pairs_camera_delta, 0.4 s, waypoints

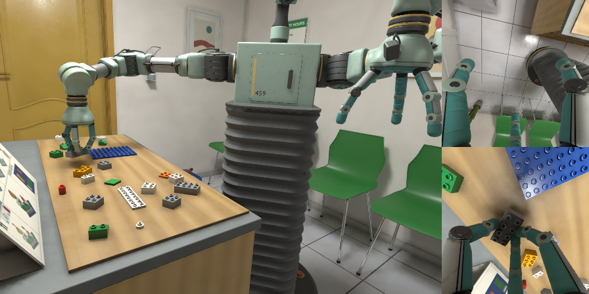R -471 11 870, -5 97 24, 94 13 -32, 19, tips 0 -39 147, 6 4 146, -6 3 146. L 315 -49 487, -5 97 24, -97 -10 20, 142, tips 0 82 147, 71 -41 147, -71 -41 147. Base. Camera 298, 6 -97 -23

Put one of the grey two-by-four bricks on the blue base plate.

R: position x=+39 y=-32 z=+121 rotation rx=-1.6 ry=+24.9 rz=+6.1 grip=-15 thumb thumb_x=+0 thumb_y=+11 thumb_z=-3 index index_x=-12 index_y=-8 index_z=-8 middle middle_x=+12 middle_y=-7 middle_z=-8 | L: position x=+0 y=-1 z=+1 | base forward=+0 left=+0 turn_left=+0.0
